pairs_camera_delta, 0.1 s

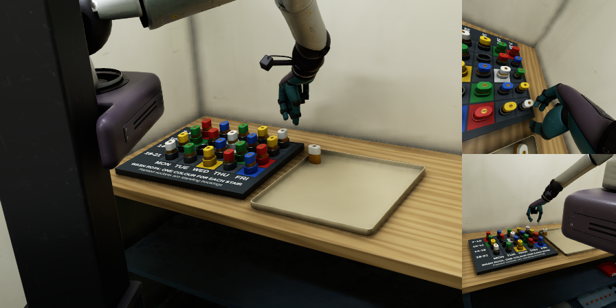R 152 -92 1527, 9 92 38, -28 -34 89, 28, tips 15 26 125, 24 68 126, 6 68 126, -10 40 66, -21 39 59. Camera 629, -9 -92 -39

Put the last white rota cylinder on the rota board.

position x=+7 y=+3 z=-8 rotation rx=+1.0 ry=+11.0 rz=+4.7 thumb thumb_x=+0 thumb_y=+0 thumb_z=+0 index index_x=+0 index_y=+0 index_z=+0 middle middle_x=+0 middle_y=+0 middle_z=+0 ring ring_x=+0 ring_y=+0 ring_z=+0 little little_x=+1 little_y=+0 little_z=+0
